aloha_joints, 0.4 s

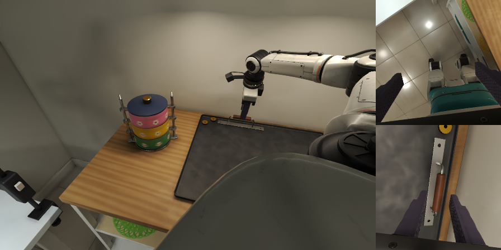R joints 78 98 -91 78 81 -68 -39, 323 -736 93, 10 -26 -96, 36 -89 28, 40. L joints 139 21 -89 87 -44 108 -105, 332 68 469, 0 0 -100, 0 -100 0, 128. Torso joints 392. Base. Head -53 39. Camera 122 -68 552, 47 -62 -63, -79 -61 0
[2.420, 0.371, -1.550, 1.526, -0.761, 1.892, -1.838, 1.00, 1.366, 1.711, -1.583, 1.369, 1.420, -1.184, -0.674, 0.31, 0.392, 0.000, 0.000, 0.000, -0.918, 0.684]

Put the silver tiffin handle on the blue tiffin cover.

[2.420, 0.370, -1.550, 1.525, -0.761, 1.893, -1.838, 1.00, 1.360, 1.703, -1.590, 1.357, 1.423, -1.172, -0.673, 0.31, 0.392, 0.000, 0.000, 0.000, -0.917, 0.684]
